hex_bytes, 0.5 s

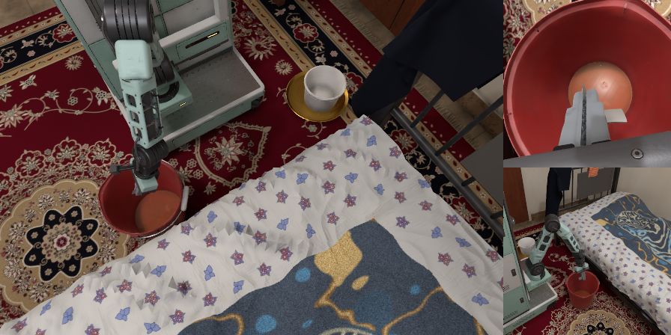R -365 1046 358, -40 89 -21, -46 0 89, 2. Camera 1364, 0 92 39, 100 0 0

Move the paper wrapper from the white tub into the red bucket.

7287F5A728158117B3FFF
